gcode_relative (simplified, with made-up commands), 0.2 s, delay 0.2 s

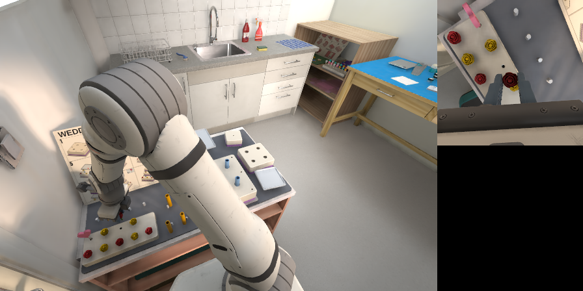R 419 337 108, 8 20 -98, 92 -39 0, 24. Base. Camera 0 121 744, 68 -26 -69, -36 -93 0

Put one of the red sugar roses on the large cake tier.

G91 G1 X20.0 Y-40.5 Z5.7 A-0.3 B0.2 C-4.8 S20.8
